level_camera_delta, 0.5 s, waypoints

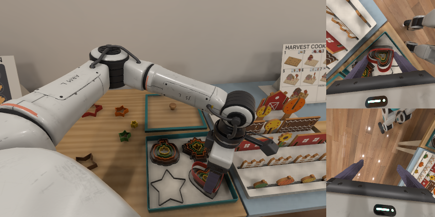R 431 205 -147, 0 100 0, -27 0 96, 128. L 153 472 253, 0 100 1, -45 1 -89, 96. Base. Head 40 40. Camera 529, 0 64 77, 100 0 0

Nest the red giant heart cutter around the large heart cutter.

R500500500 L499503502499501500493 B500500500 E500500
